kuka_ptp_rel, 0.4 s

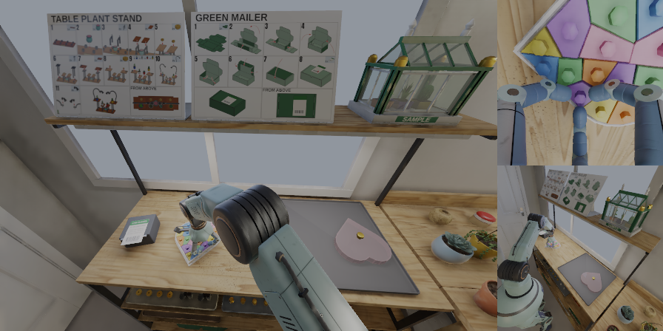R joints -44 53 76 -5 48 71, 431 428 24, 0 -1 -100, 92 -39 0, 24, tips 0 -20 132, 18 10 132, -17 9 132. Torso joints 313. Base. Camera 57 216 722, 81 5 -58, 6 -100 0

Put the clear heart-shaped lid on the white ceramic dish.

PTP_REL {A1 3.02, A2 -7.86, A3 7.31, A4 0.29, A5 0.35, A6 -3.23}
GRIP(48.2)
SET_thumb({thumb_x 0.0, thumb_y -4.2, thumb_z 0.4})
SET_index({index_x 2.2, index_y 1.5, index_z 0.3})
SET_middle({middle_x -3.4, middle_y 2.3, middle_z 0.4})
